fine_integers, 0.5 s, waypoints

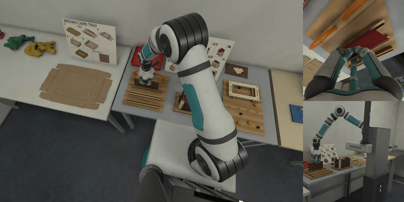R 483 354 105, -1 1 -100, -100 -3 1, 11, tips 0 -9 147, 10 -4 149, 8 13 147, -9 13 147, -11 -4 148. Base. Camera 0 204 937, 38 9 -92, 24 -97 0
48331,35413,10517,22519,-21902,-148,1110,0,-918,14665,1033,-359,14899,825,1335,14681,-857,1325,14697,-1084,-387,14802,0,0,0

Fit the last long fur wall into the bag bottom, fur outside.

48806,33471,16517,20647,-23729,-98,0,0,-578,14498,284,46,14402,609,778,14442,-571,782,14449,-436,-82,14404,0,0,0
